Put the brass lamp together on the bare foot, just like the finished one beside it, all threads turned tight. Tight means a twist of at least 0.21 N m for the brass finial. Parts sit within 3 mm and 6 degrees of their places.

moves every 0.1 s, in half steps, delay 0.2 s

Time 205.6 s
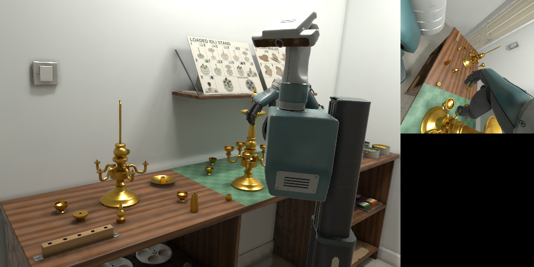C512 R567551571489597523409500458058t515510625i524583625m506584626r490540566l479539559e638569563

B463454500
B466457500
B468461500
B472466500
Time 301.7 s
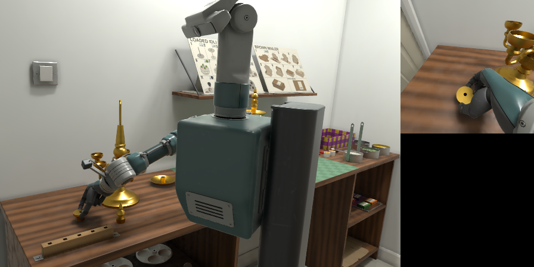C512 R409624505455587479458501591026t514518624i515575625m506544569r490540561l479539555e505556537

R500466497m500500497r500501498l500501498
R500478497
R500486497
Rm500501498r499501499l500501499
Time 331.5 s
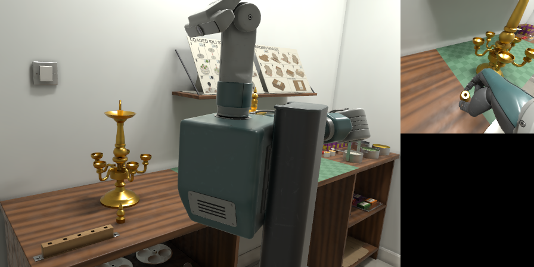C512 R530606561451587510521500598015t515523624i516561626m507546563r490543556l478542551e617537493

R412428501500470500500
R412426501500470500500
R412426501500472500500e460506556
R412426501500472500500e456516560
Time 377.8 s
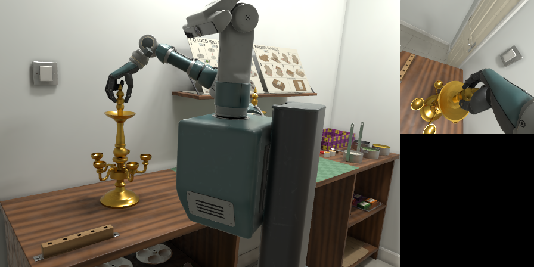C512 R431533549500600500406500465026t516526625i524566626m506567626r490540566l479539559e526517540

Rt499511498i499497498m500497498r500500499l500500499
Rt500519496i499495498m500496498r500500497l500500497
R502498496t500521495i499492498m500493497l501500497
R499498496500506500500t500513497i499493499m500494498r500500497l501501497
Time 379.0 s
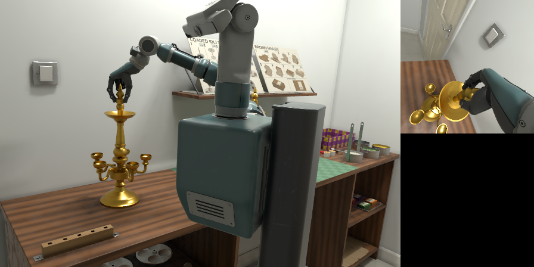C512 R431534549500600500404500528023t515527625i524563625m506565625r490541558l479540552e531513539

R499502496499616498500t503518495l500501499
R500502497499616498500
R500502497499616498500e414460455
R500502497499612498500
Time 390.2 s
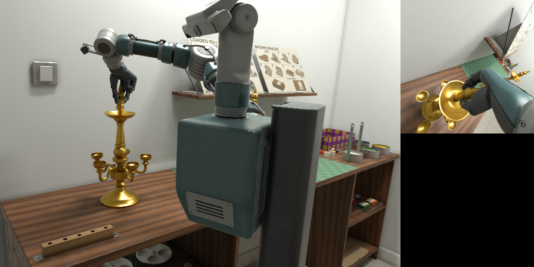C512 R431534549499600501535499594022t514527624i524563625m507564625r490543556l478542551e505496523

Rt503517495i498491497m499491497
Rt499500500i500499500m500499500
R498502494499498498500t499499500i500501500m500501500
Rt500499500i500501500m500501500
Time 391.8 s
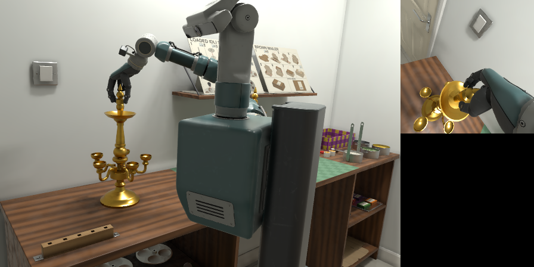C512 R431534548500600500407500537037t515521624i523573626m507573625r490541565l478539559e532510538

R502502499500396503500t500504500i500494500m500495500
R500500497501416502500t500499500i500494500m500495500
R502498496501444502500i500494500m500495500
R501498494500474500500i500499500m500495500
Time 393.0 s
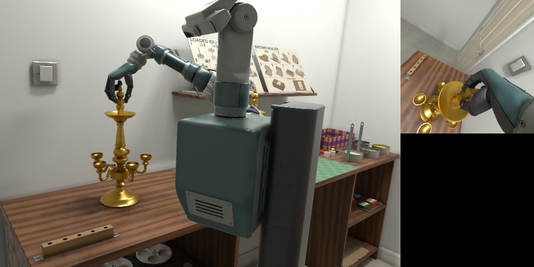C512 R430534548500600500409500458022t515525624i524562626m507563625r491540563l479539557e521519540

R502498496499596498500t505532488i496483493m499483492r499500497l500501498
R502500496500596500500i496482493l500500498
R503500495500596500500t506532488r500501497l500500498e504468489
R502500493500596500500l500501498
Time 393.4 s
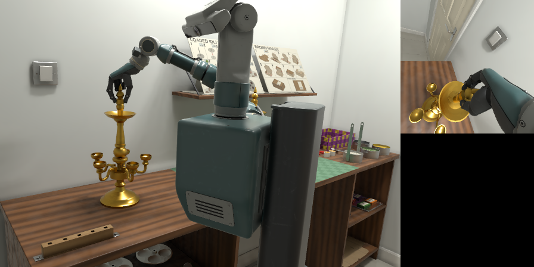C512 R430534549500600499402500520021t514526624i524561625m507563625r490540560l479540554e531516540

R501500494499596498500
R502500493500588497500t507532488r499501498l500501499e456462476
R502500493500570497500
R502500493500546497500
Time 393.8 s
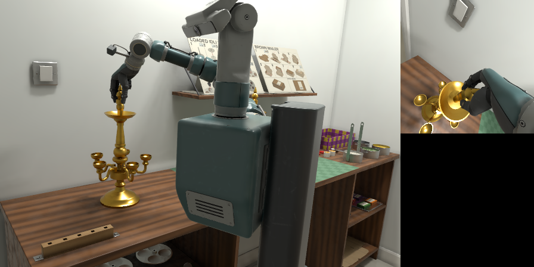C512 R430534549499600499437500577021t514526624i525561626m507563625r490541558l479541552e529509537

R502500493499522498500m498482492r500502499l500500499
hold
hold
R502502493500520500500
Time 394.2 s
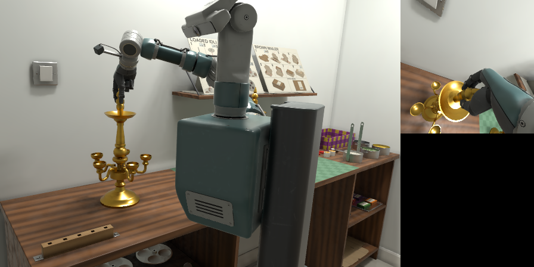C512 R431534549499600500460500592021t514526624i525562626m506563625r490543556l478542551e523504534

R502502493499544498500
R501502494498572497500e441478470
R499502493498588497500
R501502492500580497500e433474456
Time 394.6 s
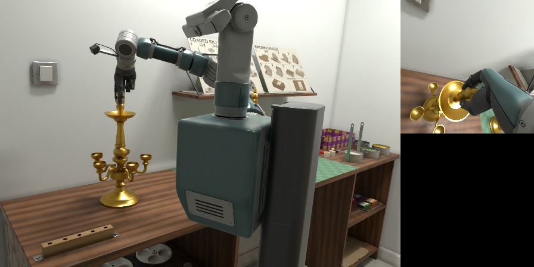C512 R431534549499600500480500598021t514526624i524562626m505563625r490543556l478542551e519503533

R501504492500560497500t508532487i496481492
R501502492499534498500
Re485498491
hold
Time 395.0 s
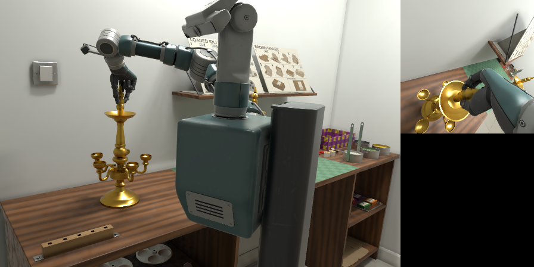C512 R431534549499600501530499595021t513527624i524561625m505563625r490543556l478542551e507498525

R501502492
Rt507525492i497485495m501486494
Rt503509498i499495498m500495498
R501502492500498500500t500499500i500501500m499500500
Rt500499500i500501500m499501500
R501502494499496498500t500498500i500501500m500501500
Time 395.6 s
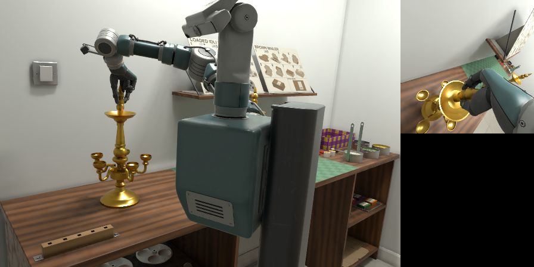C512 R431534549499600501532500595022t513526624i524562626m506564625r490543556l478542551e506497524

R501502494499482498500t500498500i500501500m500501500
R501500494500462500500t501495500i499506500m500505500r500499501l500499501
R501498494501436502500i499509499m501507499r500499502
R502498496501416502500t502498500r500498506l500499504e570516537
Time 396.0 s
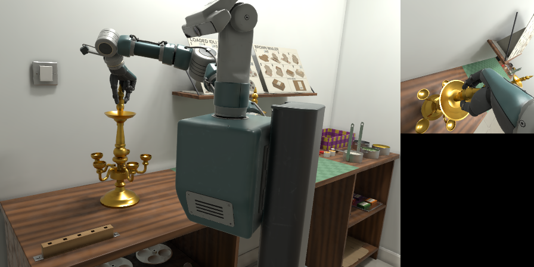C512 R431534549500600500526500597027t513524624i524565626m504567626r490543556l478542551e507498525

R503498498500406500500i500503500m501502500r500499504l501499503
R502496496500404500500i500499500m501500500r500499507l501499506
R499498496500402503500e563540535
R499498496500402503500r500499503l501500504
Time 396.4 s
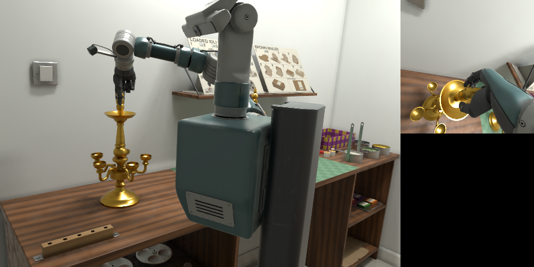C512 R431534549500600500471500596038t514521624i523574625m505573625r490541560l478540554e520501532

R502498496501404502500r500500502
R502498496501404502500t500502500i500498500m500497500r500500501l500500501
R500500497501404502500t500504500i500496500m500495500e505536513
R502498499501408502500i500496500
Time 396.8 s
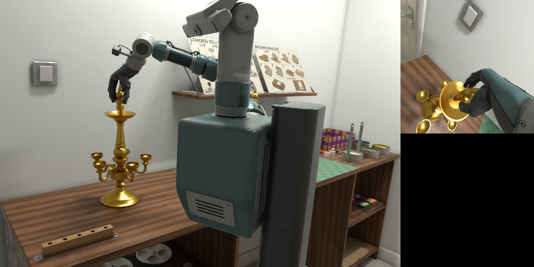C512 R431534548500600500416500554037t515521624i523572625m506573625r490540565l479539559e531509538

R502498499501424502500t500504500i500496500m500495500
R502498496500442500500t500503500i500496500m500495500
R502500496500468500500t500499500i500496500m500495500
Rt500498500i500496500m501500500
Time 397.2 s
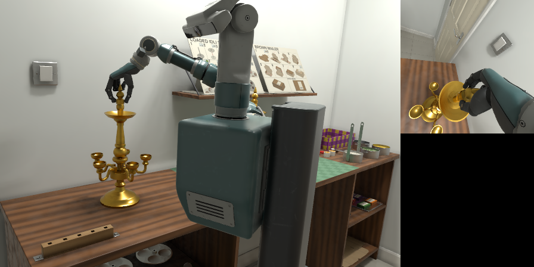C512 R431534549500600500400500493028t515524624i523568625m506567625r490540566l478539559e530516540

R502498496i500496500m500501500
R502498496500500500500t500505499i500498499m500497499
Rt501518496i499493498m499490497r500500498l501500498
R502500496500502500500r500500497
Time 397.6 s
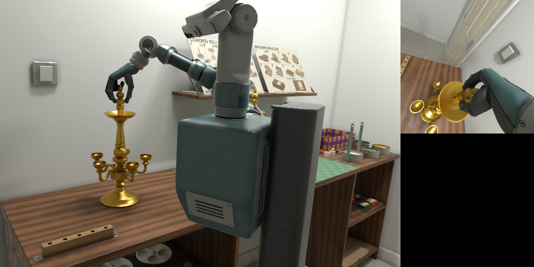C512 R431534548500600499402500479027t515523624i524564626m506566626r490540566l478539559e528517540

R502498496500516500500t502518495i499492497m500491496r500500497l501500497
R500498497500532500500t502520494i499490496m500489495r500500497
R502498496500552500500t503522494m499488495r500500497l501500498e522484498
R500498497500568500500t505525492i498489496m499486494r500500497l500500498
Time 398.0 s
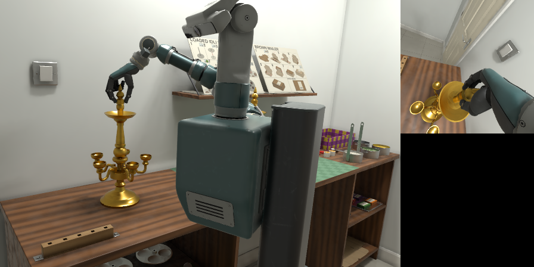C512 R431534548500600499401500486023t514526624i524563625m507564625r490540563l479539557e528517540

R500498497500576500500t508528490i497488496m499484493r500500497l500500498
R502500499500576500500t510531488i497487496m499482492l500500498
R502498499500564500500r500501497l500501498e496472488
R502498499500546500500t511531488l500501498
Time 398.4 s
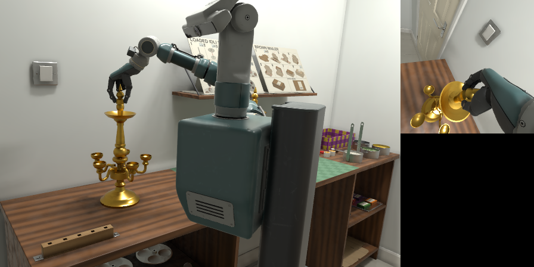C512 R430534548499600500406500533021t510527624i524561624m507565625r490540559l479539554e532513539

R503498500500526500500t512531488m498481491
hold
Rt514531488r499501499l500501499
hold
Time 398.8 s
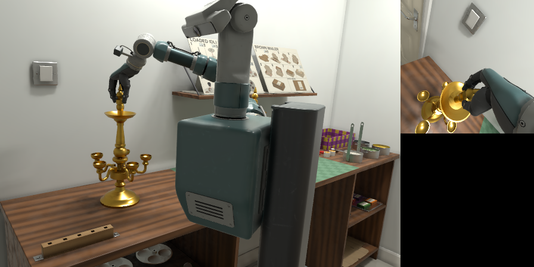C512 R430534548499600500418499558021t509527623i524561625m506565626r490541557l479540552e531509537

R502500499499504498500
R502500499499516498500t514531488i497487495r500502499
R502500499499530498500
R503500498499536498500
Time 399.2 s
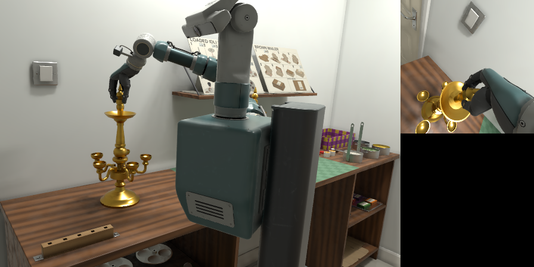C512 R430534548499600500419499559020t510528623i524561625m505565625r490542556l478541551e531509537

R504500499500536500500
R504500499500524500500
hold
Rt514531488
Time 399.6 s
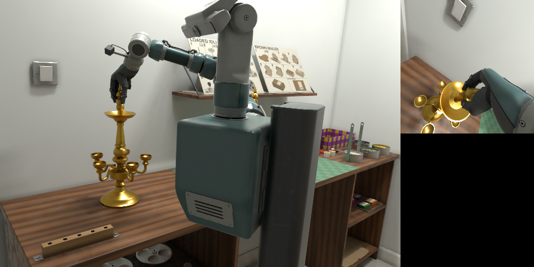C512 R430534548498600500435499576020t511528624i524561625m505565625r490543556l478541551e529506536

hold
R504500499499504498500
R503500498499518498500
R503500498499530498500e480482488
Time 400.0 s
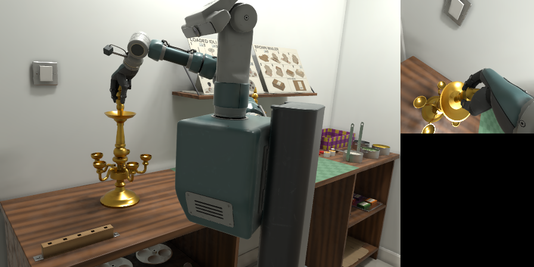C512 R430534548499600500436499577020t512528624i524561625m505565625r490543556l478541551e528506536

R504500499500536497500
R504500499500536497500
R504500499499526498500t514531487
hold
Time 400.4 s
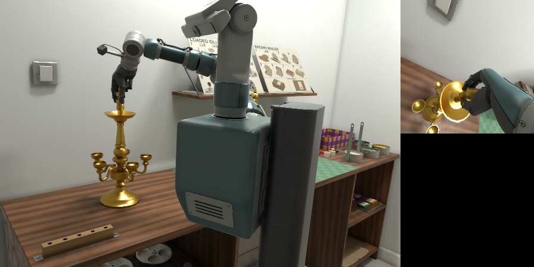C512 R430534549499600501452499587020t512528624i524561625m505565625r490543556l478541551e526503534

Rt507529488m501481491
Rt492517493i499491496m501484493
Rt490509497i499489496m500482493
Rt493509497m499483493
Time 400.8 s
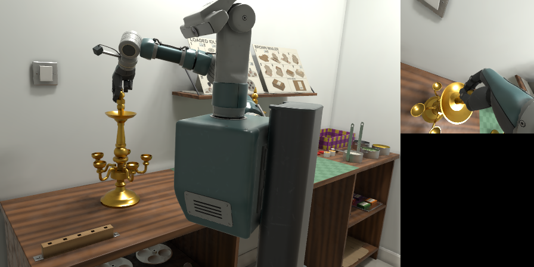C512 R429534549499600501459499591000t529547617i522556623m506562624r490543556l478541551e524502533

Rt496504499i499495499m500491497
Rt500500499i499501500m501500499
Rt500499499i499502499m501501499
Rt499498500i500501499m500501499
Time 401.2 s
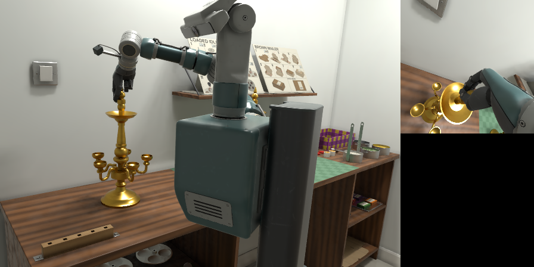C512 R430534549499600501459498591000t529547618i523556624m506562625r490543556l478541551e524502533

Rt499497501i500501499m500500499
R503500495t499495501i499501499m500501499
Rt493481506i500512501m500508500r500499502l501498502
Rt489467507i500520501m500515500r500498506l501498505
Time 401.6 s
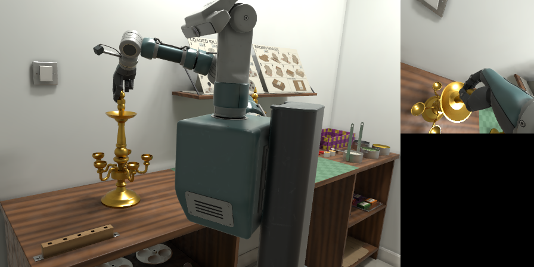C512 R430534549499600501459499591003t530546617i523560624m506567625r490543556l478541551e524502533

Rt486464505i501519501m500512500r500498504l501498505
Rt487477501i501508500m500505500r500497504
Rt495496501i501501501r500498504l500500502
Rt499505501l500500502
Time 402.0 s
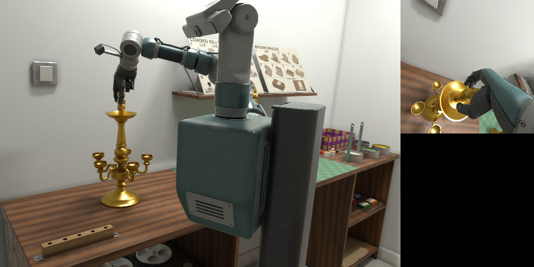C512 R431534549499600500459500591054t518512624i523581625m506580625r490541561l479539556e524502533

hold
Rt501504500i500499500r500501502l500500502
hold
hold
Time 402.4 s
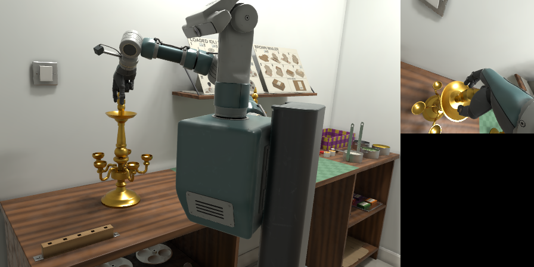C512 R431534549500600500459500591051t515514624i524580626m506580625r490540565l478539559e523502533

hold
hold
R502498496
R502496496
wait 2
R508490501
R521476507
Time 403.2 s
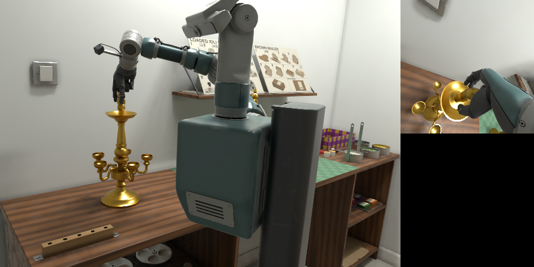C512 R431534549500600500459500591050t515514624i524579626m506580625r490540566l478539559e523502533

R540462519
R557452534
R564456552e550502509
R563468567e549508510
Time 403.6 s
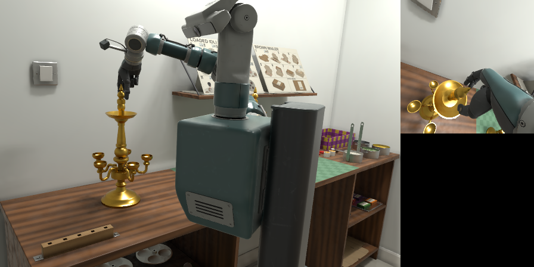C512 R436528552500600500459500591050t515514624i524579626m506580625r490540566l478539559e527502533

R551480562
R535488544
R519492521
R511494507
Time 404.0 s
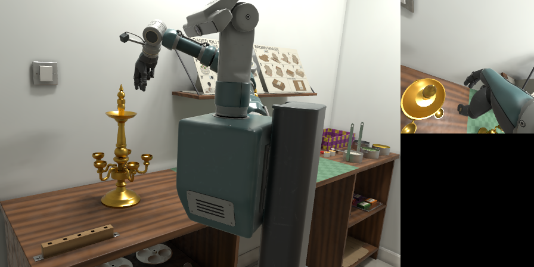C512 R448522565500600499459500591050t515514624i524579626m506580625r490540566l478539559e536503535

hold
hold
hold
R500500497
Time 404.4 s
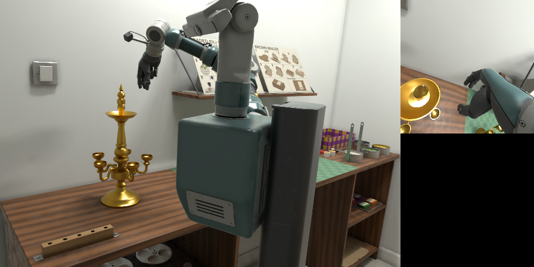C512 R450522567500600500459500591050t515514624i524579626m506580625r490540566l478539559e538504536

hold
hold
hold
hold
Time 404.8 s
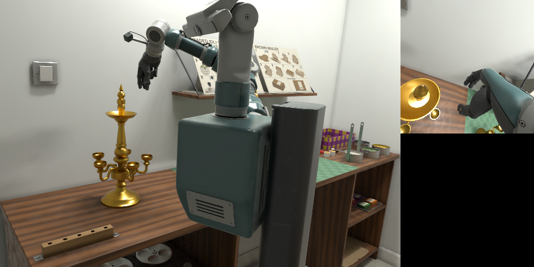C512 R450522567500600500459500591050t515514624i524579626m506580625r490540566l478539559e538504536

hold
hold
hold
hold
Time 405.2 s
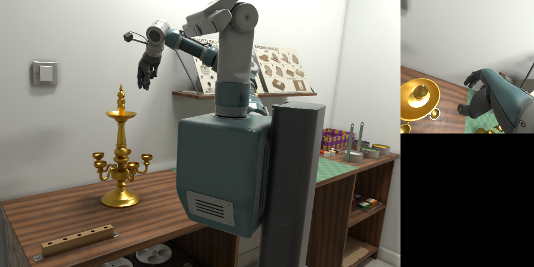C512 R450522567500600500459500591050t515514624i524579626m506580625r490540566l478539559e538504536

done
